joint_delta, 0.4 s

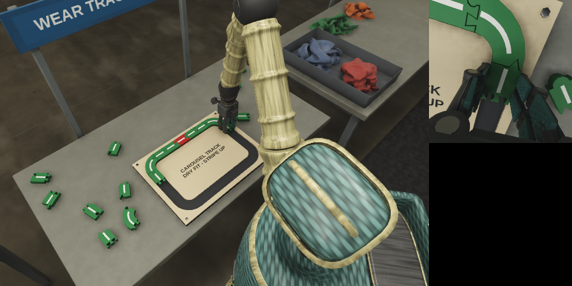R joints 162 30 -60 126 6 -20 -30, 296 -691 39, 0 0 -100, -63 -77 0, 43. Torso joints 636. Base. Camera 221 263 1090, 9 -62 -78, -99 -14 0

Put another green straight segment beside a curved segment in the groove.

R499501501500500502500491 B500500500
